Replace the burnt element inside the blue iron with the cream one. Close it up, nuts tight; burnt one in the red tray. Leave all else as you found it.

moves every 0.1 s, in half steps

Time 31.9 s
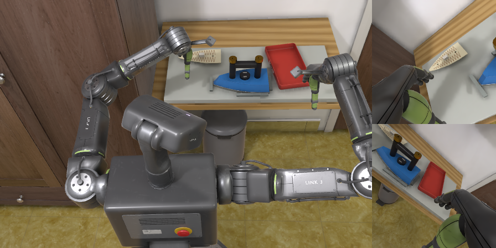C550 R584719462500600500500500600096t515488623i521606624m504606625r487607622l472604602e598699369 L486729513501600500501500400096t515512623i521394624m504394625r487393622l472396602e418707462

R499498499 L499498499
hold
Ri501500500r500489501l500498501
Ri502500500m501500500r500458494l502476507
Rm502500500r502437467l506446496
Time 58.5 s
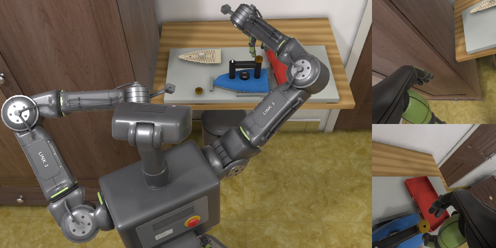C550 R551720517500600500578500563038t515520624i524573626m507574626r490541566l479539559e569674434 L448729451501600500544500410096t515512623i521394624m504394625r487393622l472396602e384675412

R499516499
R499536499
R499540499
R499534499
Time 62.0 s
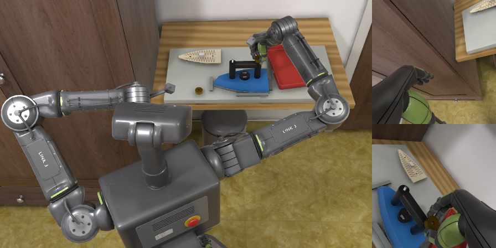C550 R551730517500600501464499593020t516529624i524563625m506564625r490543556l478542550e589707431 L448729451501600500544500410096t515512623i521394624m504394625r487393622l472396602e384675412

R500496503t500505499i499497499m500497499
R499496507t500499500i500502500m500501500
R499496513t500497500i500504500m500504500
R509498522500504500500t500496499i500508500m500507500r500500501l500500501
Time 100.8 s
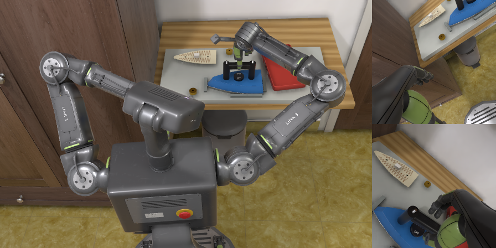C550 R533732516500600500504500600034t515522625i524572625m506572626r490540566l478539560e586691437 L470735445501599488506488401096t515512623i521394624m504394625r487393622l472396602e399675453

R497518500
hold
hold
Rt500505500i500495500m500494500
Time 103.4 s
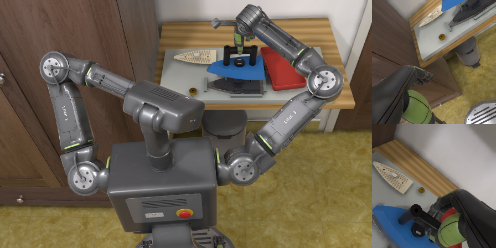C550 R533716516499600499504501600017t515532624i524564625m506564625r490542556l478542551e583685437 L470735446501599488506488401096t515512623i521394624m504394625r487393622l472396602e399675453

R499406499e473466499
R499426499e477474501
R499450499e483482500
R499472499
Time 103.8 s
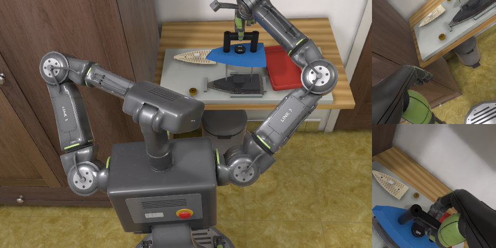C550 R533700516499600499504501600017t515532624i525564625m506564625r490543556l478542551e578680437 L470735446501599488506488401096t515512623i521394624m504394625r487393622l472396602e399675453

hold
hold
hold
hold
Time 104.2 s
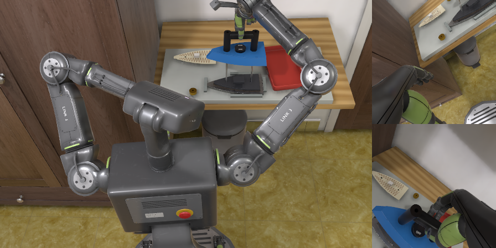C550 R533700516499600499504501600017t515532624i525564625m506564625r490543556l478542551e577679437 L470735446501599488506488401096t515512623i521394624m504394625r487393622l472396602e399675453

hold
R498496496
hold
hold
hold
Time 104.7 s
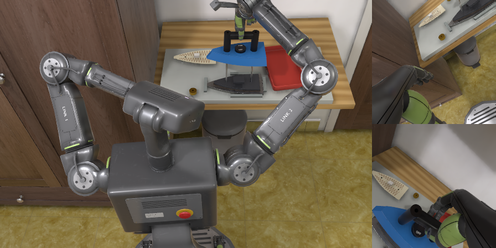C550 R533700516499600499504501600017t515532624i525564625m506564625r490543556l478542551e578679436 L470735446501599488506488401096t515512623i521394624m504394625r487393622l472396602e399675453

R476496499501492499500
R453496503501482499500
R435496507500472500500
R425496509500466500500
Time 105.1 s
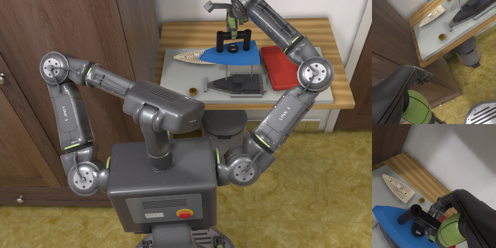C550 R525700517500600500491500600017t515532624i525564625m506564625r490543556l478542551e575679440 L470735446501599488506488401096t515512623i521394624m504394625r487393622l472396602e399675453

R420496509500464500500e470494529
R420496509500462500500e467494532
R420496509501462501500e465500533
R418498510501464501500e461502535
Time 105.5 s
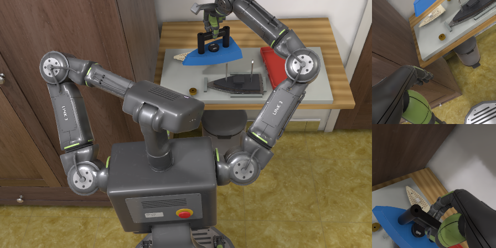C550 R510700520500600499467501594017t515532624i525564625m506564625r490543556l478542551e567678447 L470735446501599488506488401096t515512623i521394624m504394625r487393622l472396602e399675453

R420496509501464501500e457502536
R418496508501462501500e454504539
R420498509500464500500e449508539
R420498509500464500500e444510538
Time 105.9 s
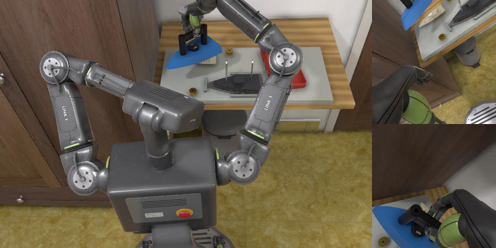C550 R492701522500600499442500581017t515532624i525564625m506564625r490543556l478542551e557679456 L470735446501599488506488401096t515512623i521394624m504394625r487393622l472396602e400675453

R421508508501464501500e447514538
R422522506501464501500i496482493e449518537
R435548507501470499500
R451574505501478499500
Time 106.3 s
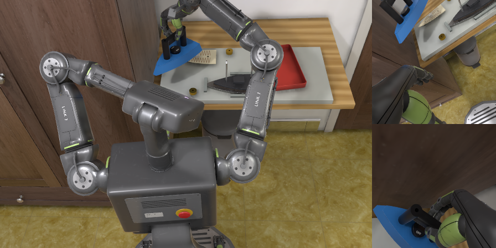C550 R474707525500600500420500560017t515532624i523564625m506564625r490543556l478542551e546683464 L469735446501599488506488401096t515512623i521394624m504394625r487393622l472396602e400675453

R472592501501488501500
R491596497e526538514
R500588497e524530509
R501572496500500500500e517526508
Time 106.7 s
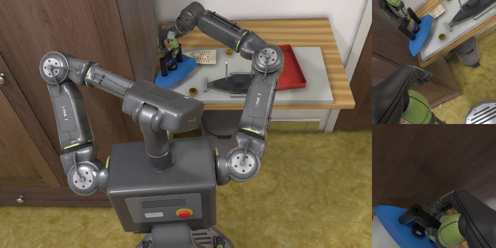C550 R470728526500600500417500556017t515532624i522564625m506564625r490543556l478542551e550692468 L470735446501599488506488401096t515512623i521394624m504394625r487393622l472396602e400675453

R498550496e510520507
R500530497t502523492i499486496m500488495e506512503
R497510497t501508498i500495499m500496499
Rt500499500i500501500m500501500
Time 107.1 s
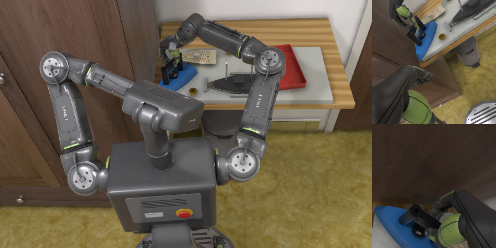C550 R470737525500600500417500556017t515532624i523564625m506564625r490543556l478542551e551695468 L469735446501599488506488401096t515512623i521394624m504394625r487393622l472396602e400675453

Rt500498500i499504500m500503500
Rt500496500i499505500m500505500
hold
Rt500496500i500501500m500501500r500499501l500500501
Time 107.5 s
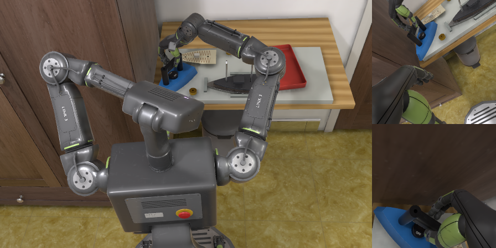C550 R470736525500600500417500556027t514527624i522569626m506569625r490543556l478542551e551695468 L470735445501599488506488401096t515512623i521394624m504394625r487393622l472396602e399675453

Ri501499500r500498504l500498504
Rr500499503l500499503
Ri501500500r500499506l501498505
Rt501500500l500500503
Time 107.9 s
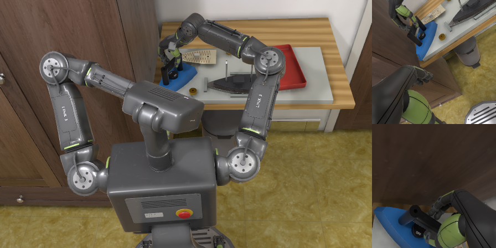C550 R470736525500600500417500556029t514525624i523568626m506569625r490541560l478540555e551695468 L469735446501599488506488401096t515512623i521394624m504394625r487393622l472396602e399675453

Rl500500503
Rr500500502l500500502
R500496497t500494500i500506500m500506500r500500502
R501478499t500492500i500508500m500508500r500500502
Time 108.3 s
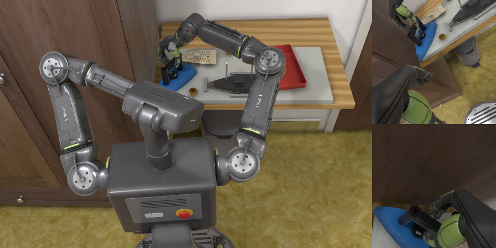C550 R470736525500600500417500556035t515522624i523572626m506572625r490541565l478540558e551695468 L469735446501599488506488401096t515512623i521394624m504394625r487393622l472396602e399675453

R500460500l501500501
R499454499r500499501
R498458496
R500474497l500499501
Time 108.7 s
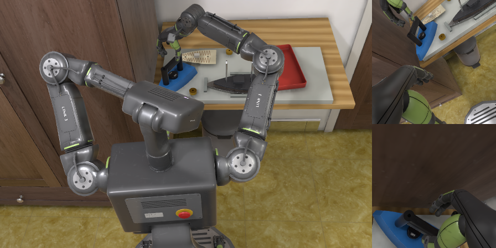C550 R470727525500600500417500556044t515517624i523577626m506577625r490540566l479540559e550692468 L469735446501599488506488401096t515512623i521394624m504394625r487393622l472396602e399675453

R499490499
hold
hold
hold
Rt500497501i500504501m500496498
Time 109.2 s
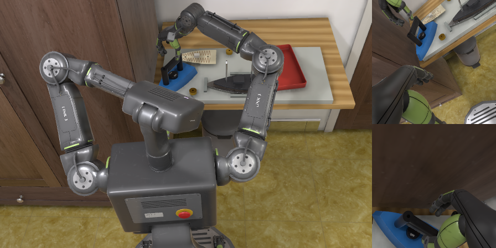C550 R470727525500600500417500556045t515517624i523577626m506576625r490540566l478539560e549692468 L469735446501599488506488401096t515512623i521394624m504394625r487393622l472396602e399675453

Rt500488501i497514501m499480487
Rt500479500i495522500m499473472
Rt500476498i494522498m500475459
Ri494514497m501488466
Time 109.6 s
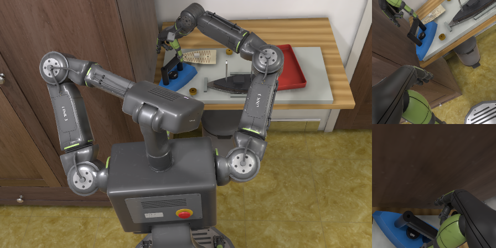C550 R470727525500600500417500556063t515496625i519600626m505547595r490540566l478539560e549692468 L469735446501599488506488401096t515512623i521394624m504394625r487393622l472396602e399675453

Rt500492498m501496480
hold
Ri500501500
Rm500500499
hold
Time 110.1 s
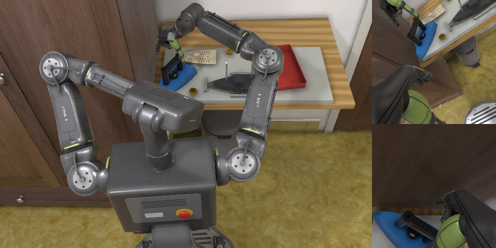C550 R470727525500600500417500556071t515488623i515606624m506544575r490540566l478539560e549692468 L469735446501599488506488401096t515512623i521394624m504394625r487393622l472396602e399675453

R501496499t500510502i500494502
R508488497501504499500t500517502i500488502
R520482494501508499500t500515501i500489501
R542492491506518497500t500510500i500489500e535480475
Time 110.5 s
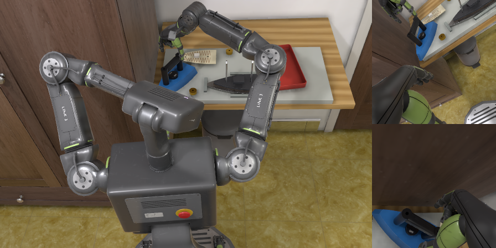C550 R473725525501600501420500560049t515505625i515593626m506544574r490540566l478539560e551691466 L469735446501599488506488401096t515512623i521394624m504394625r487393622l472396602e399675453

R562506487507528496500t500509499i500490499e550476465
R572512486506532494500t500512500i500489500e554480461
R575514486507534493500t500512500i500488500e549482461
R573514487505534491500t500502500i500496500e543484461
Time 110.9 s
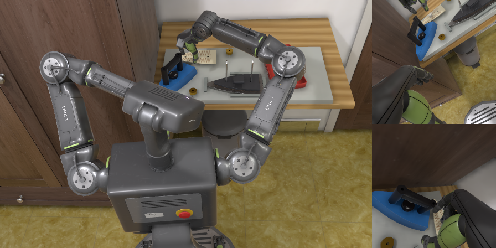C550 R490728522506600505437500578029t515517625i515579625m506544574r490540566l478539560e562686458 L470735446501599488506488401096t515512623i521394624m504394625r487393622l472396602e400675453

R573514487505534491500t501512498i501487498m500500498r500501498l501501498
R573514487505534491500t500502500i500495500m500499500r500501500l501500500
R572512488504534490500t500499500i499500500m500500501r500500501
R572514488503536489500t501510498i501490498m500500499r500500499l500500499
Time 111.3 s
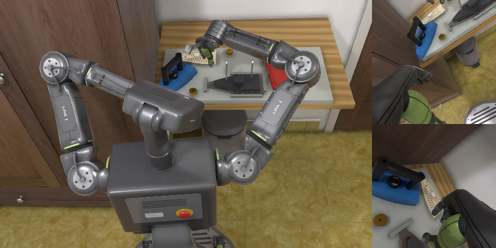C550 R507732520514599506460500592024t515520624i515574625m506543574r490540566l479539560e571684450 L470735446501599488506488401096t515512623i521394624m504394625r487393622l472396602e399675453

R573514487503536489500t500499500i500500501m500501500r500499500l499500500e522492471
R572514488501534490500i500502501l500500501e521492473
R572514488501534490500m500500501r500500501l500500501e519496477
R572514488503534489500e519506483
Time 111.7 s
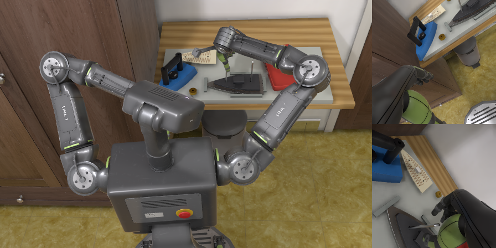C550 R521735518521598504482500598023t515520624i516573626m506544574r490540566l479539560e575683444 L470735446501599488506488401096t515512623i521394624m504394625r487393622l472396602e399674453

R570514490501532490500e524520490
R556512490500526492500e518518495
R541508492498520493500
R520502497500510494500
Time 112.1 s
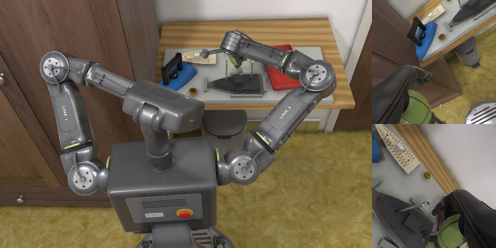C550 R535738516527596499504500600024t515520624i516574626m506544574r490540566l478539560e580687442 L470735446501599488506488401096t515512623i521394624m504394625r487393622l472396602e399674453

hold
hold
R497498497500500500500
R499500499
R500514500
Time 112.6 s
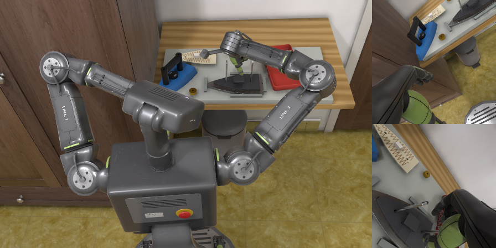C550 R535738516528596499504500600024t515520624i516574626m506544574r490540566l478539560e580687442 L470735446501599488506488401096t515512623i521394624m504394625r487393622l472396602e399675453

R500532500500502500500e506522511
R499550501e509534517
R497560500
R499550499
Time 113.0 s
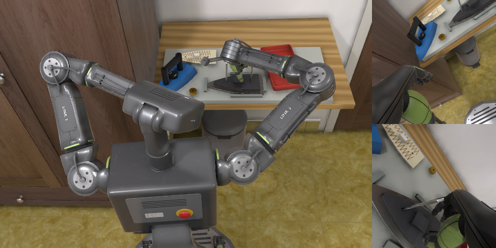C550 R536748517528596498505500600024t515520624i516574626m506544574r490540566l478539560e581692445 L470735446501599488506488401096t515512623i521394624m504394625r487393622l472396602e400675453

R497534497
R497516497
hold
hold
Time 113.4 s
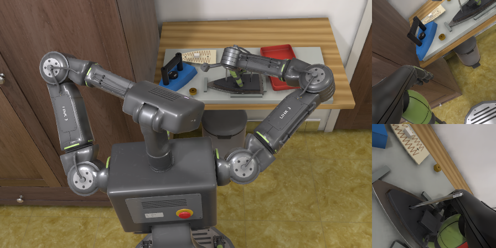C550 R536753516528596499505500600024t515520624i515574625m506544574r490540566l478539560e581694446 L470735445501599488506488401096t515512623i521394624m504394625r487393622l472396602e399675453

Rt500505500i500495500
hold
Rt500505500i500494500
Rt500504500i500494500
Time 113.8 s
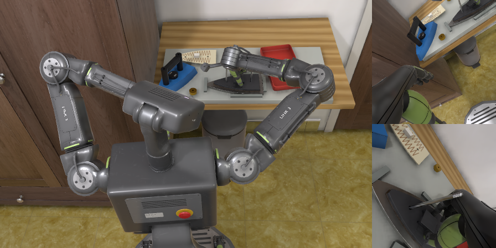C550 R536753517528596499505500600018t515524624i515571626m506543574r490540566l478539560e581694446 L470735446501599488506488401096t515512623i521394624m504394625r487393622l472396602e399675453

Rt500504500i500494500
Rt500504500i500493499
Rt500499500i500496499
R500502497t501514496i503483495m500500499r500500499l500500499
Rt503529489i506470488m500500497r500500497l501500497
Rt505539483i508461481
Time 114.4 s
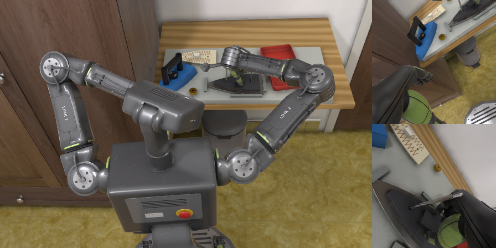C550 R536753517528596499505500600012t515528624i515566625m506543573r490540565l479539558e581694446 L470735446501599488506488401096t515512623i521394624m504394625r487393622l472396602e399675453

Rt505537483i508462481m500500497r500500497l501501497
Rt505537483i508462481m500500497r500500497
Rm500500497r500500497l500500498
Rm500500497r500500497l500500498
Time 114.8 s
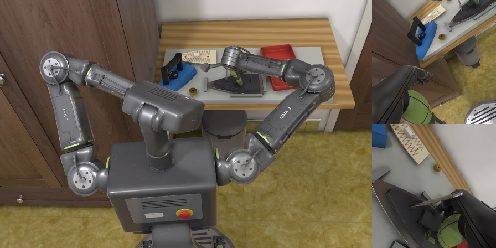C550 R536753517528596499505500600011t515529624i515566625m506544569r490540561l479540556e582694446 L470735445501599488506488401096t515512623i521394624m504394625r487393622l472396602e399675453

hold
R499500499m500500497r500501497l500501498
R499492499
R499482499m500500497l500501498
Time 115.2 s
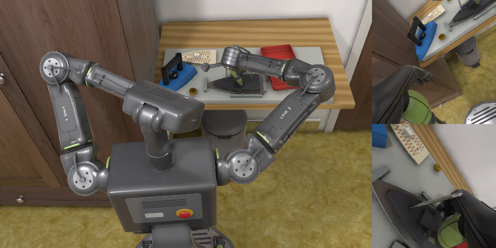C550 R536753516528596498505500600011t516529624i515566625m506544565r491541558l479541553e581694446 L470735446501599488506488401096t515512623i521394624m504394625r487393622l472396602e399675453

R499458499t504537483m500501498r499501499
R497432497
R494408497
R496400499m500501499r500501499l500501499e488464486
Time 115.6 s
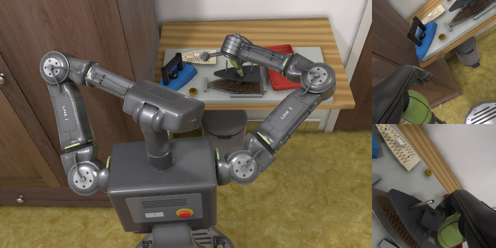C550 R536739517528596499505500600011t516529624i515566625m506545563r490541557l478541552e581691444 L470735446501599488506488401096t515512623i521394624m504394625r487393622l472396602e399675453

R497398500e486462486
R499406499e486468489
R497426497e487478493
R499448499e490486496
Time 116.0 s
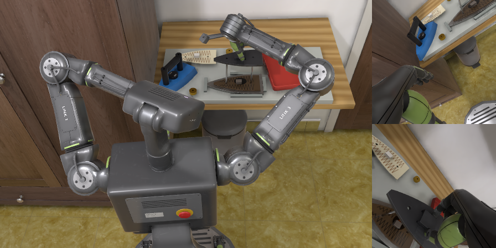C550 R536722516528596498505500600012t516529624i515566625m506545563r490542556l478542551e578684442 L470735446501599488506488401096t515512623i521394624m504394625r487393622l472396602e399675453

R499470499e494492497
Re499496499
hold
hold
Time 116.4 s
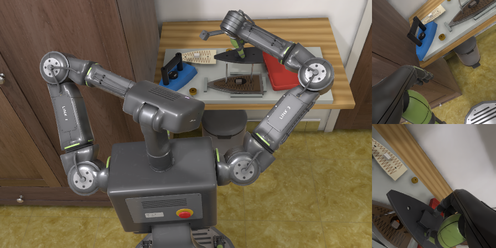C550 R536720517528596498505500600012t516529624i515566625m506545563r490542556l478542551e577683442 L470735446501599488506488401096t515512623i521394624m504394625r487393622l472396602e399675453

R497486509500498500500
R499480521500492500500
R501494545501482499500
R504516571501474499500
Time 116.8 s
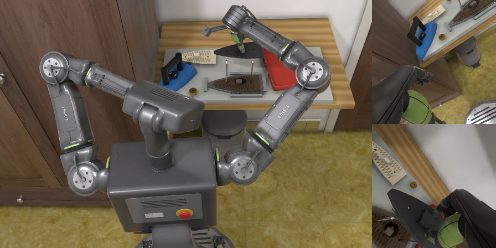C550 R536720524528596501495500600012t516529624i515566625m506545563r490542556l478542551e576684444 L470735445501599488506488401096t515512623i521394624m504394625r487393622l472396602e399675453

R506530586500470500500e488526536
R508536590500468500500e485528539
R508548579503472500500e490536537
R504566562503476500500e495542531
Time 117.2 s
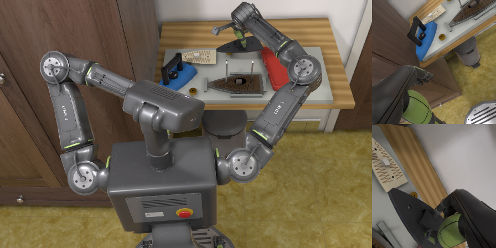C550 R538731543527596506474501597012t516529624i515566625m506545563r490542556l478542551e573691453 L470735446501599488506488401096t515512623i521394624m504394625r487393622l472396602e399674453

R501584537503484500500e503542523
R498592517503492500500e509538514
R497586503e512534508
R496572496e509528505
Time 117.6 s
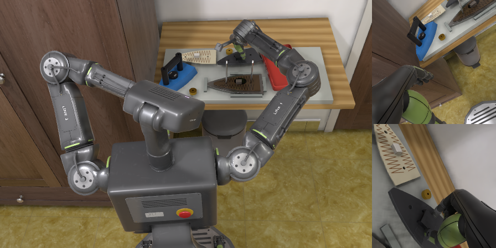C550 R539751548527596509468500595012t516529624i515566625m506545563r490542556l478542551e575700456 L470735446501599488506488401096t515512623i521394624m504394625r487393622l472396602e399674453

R497550494e506522506
R497530497t502529489i506470488r500501500e503512503
R497508497t501510497i502489497
Rt500499500i500501500r500499500
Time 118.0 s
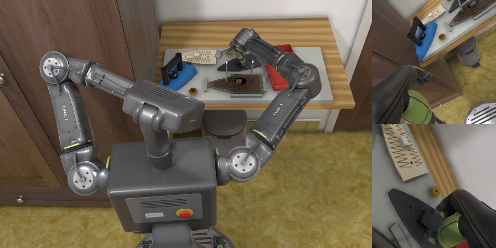C550 R539756547527596510468499595013t515528624i515567625m506545563r490543556l478542551e575702457 L470735445501599488506488401096t515512623i521394624m504394625r487393622l472396602e399674453

Rt500497500i500503500r500499500
Rt500495500i500504500
Rt500494500i500505500m500499505r500499504l500498503
Rt501494500i501505500m500498507l500499504
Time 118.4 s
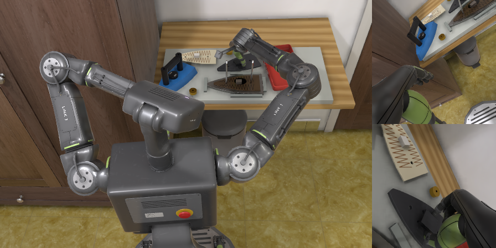C550 R539756547527596509468499595020t515523624i515571625m507545565r490541558l478541552e575702457 L470735446501599488506488401096t515512623i521394624m504394625r487393622l472396602e399675453

Ri501505500m500498507r500499507l501498505
Rt501497501m500500506l500500503
Rt500503500i500497500m500500505r500500505l501499505
Rt501513498i501486498m500500501r500500501l501499502
